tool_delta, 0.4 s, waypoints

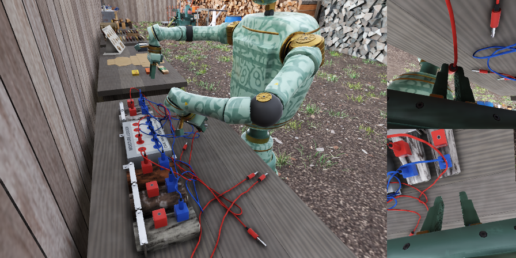R -220 368 1173, -17 98 -4, -32 -1 95, 28. L 33 468 790, 41 79 46, -76 1 65, 12. Base. Camera 578, 0 51 86, 100 0 0

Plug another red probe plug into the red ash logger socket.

R500500500 L495579401505555512488 B500500500
